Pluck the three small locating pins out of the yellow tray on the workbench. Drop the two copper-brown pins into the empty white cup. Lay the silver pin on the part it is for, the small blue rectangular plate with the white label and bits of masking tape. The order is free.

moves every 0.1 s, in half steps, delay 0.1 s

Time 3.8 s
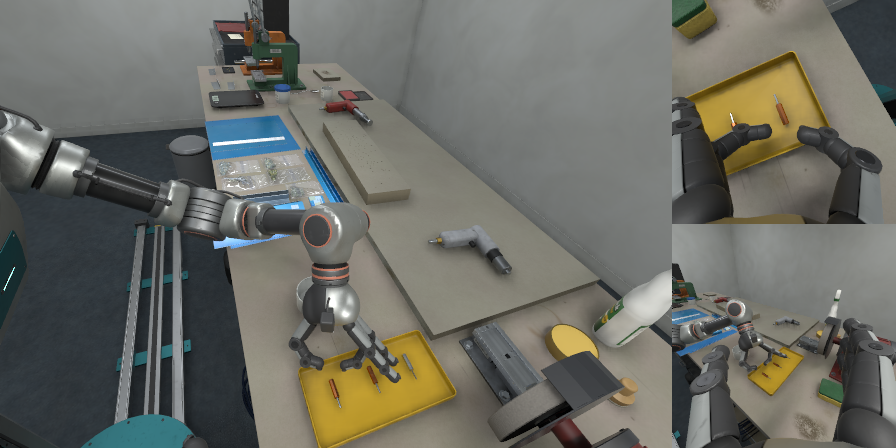C541 R494567254557507582582487444126t500425645i523574647m500574647r477574647e419622164 L508632308508581442402516509026t500523628i523401632m500479630r477401632e439617383

hold
L500502497i500496496r500496496
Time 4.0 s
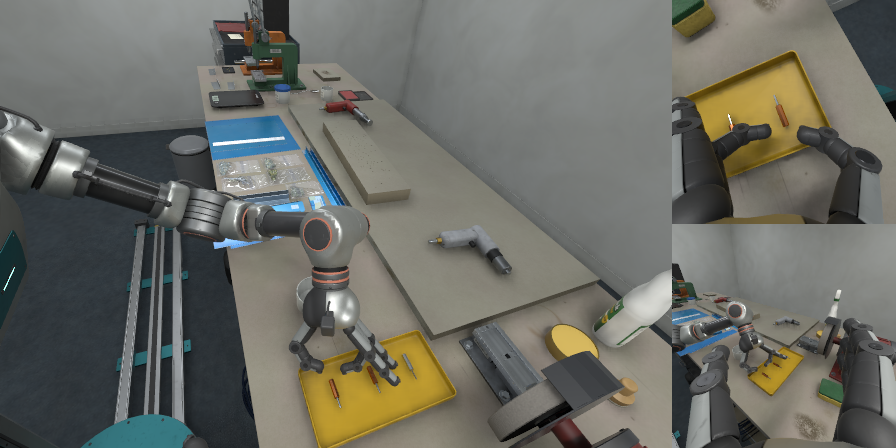C541 R494568254557507582582487444126t500425645i523574647m500574647r477574647e419622164 L508633308508581442402516509026t500523628i523402633m500479630r477402633e439617383

L503512489503498500500t500495500m500505500
L506520480506498500500
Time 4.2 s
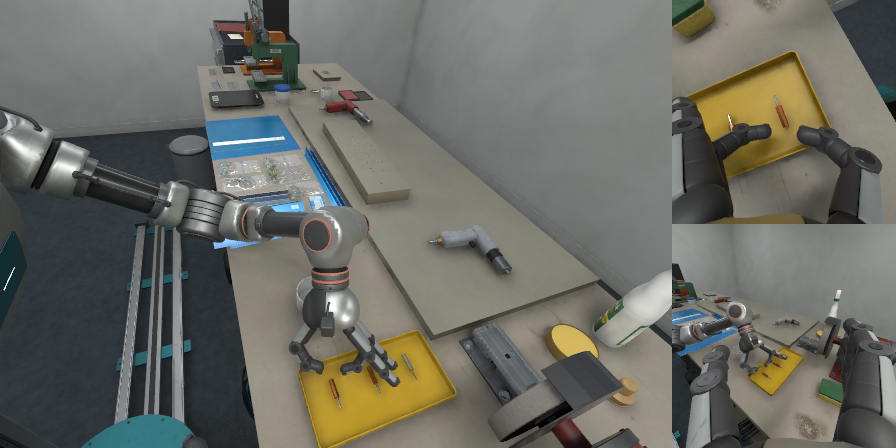C541 R494567254557507582582487444126t500425645i523574647m500574647r477574647e419622164 L508633308508581442402516509025t500523628i523402633m500479630r477402633e439617383

L504520482507498501500m500505500
L501518487506498500500t500497500m500505500
